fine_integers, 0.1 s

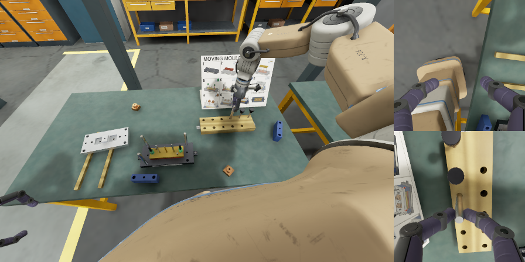R 447 -411 124, 0 0 -100, -88 47 0, 8, tips 0 -13 145, 0 12 146. L 289 417 171, 0 0 -100, 98 -18 0, 58, tips 0 38 145, 0 -37 146. Base. Head -24 56. Camera 81 -29 633, 51 -23 -83, -41 -91 0
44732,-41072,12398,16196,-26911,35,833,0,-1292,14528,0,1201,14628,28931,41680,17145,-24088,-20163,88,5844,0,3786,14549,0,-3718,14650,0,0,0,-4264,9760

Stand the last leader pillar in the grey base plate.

44755,-41117,12551,16198,-26914,36,0,0,-182,14025,0,-518,13815,28932,41700,17138,-24092,-20166,96,5840,0,3770,14550,0,-3710,14657,-4,-2,-5,-4264,9760
